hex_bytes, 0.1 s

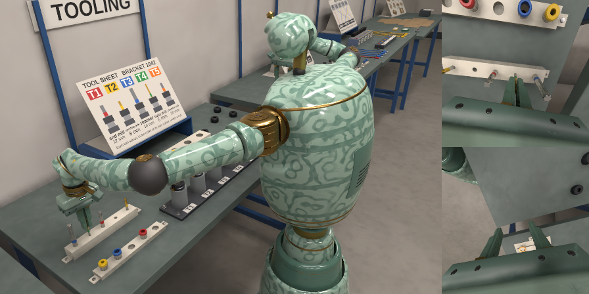R 266 533 1588, -1 100 0, -78 -1 63, 54. L -432 704 830, -1 100 0, -67 0 -74, 5. Base. Camera 1602, -2 48 88, 100 4 0

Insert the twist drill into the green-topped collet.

8008008008008008008127FB801774800800800FFE800800800
